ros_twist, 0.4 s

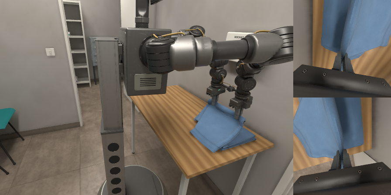R 572 -172 961, 15 2 -99, 98 15 15, 7. L 546 4 960, 15 3 -99, -98 -15 -15, 7. Base. Camera -102 -771 1397, 21 88 -41, 97 -22 3

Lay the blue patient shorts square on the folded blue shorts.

right_twist: {linear: {x: 0.047, y: 0.007, z: -0.033}, angular: {x: 0.00, y: 0.00, z: 0.00}}
right_gripper: {position: 0.006}
left_twist: {linear: {x: 0.047, y: 0.009, z: -0.034}, angular: {x: 0.00, y: 0.00, z: 0.00}}
left_gripper: {position: 0.005}
cmd_vel: {linear: {x: 0.000, y: 0.000}, angular: {z: 0.000}}
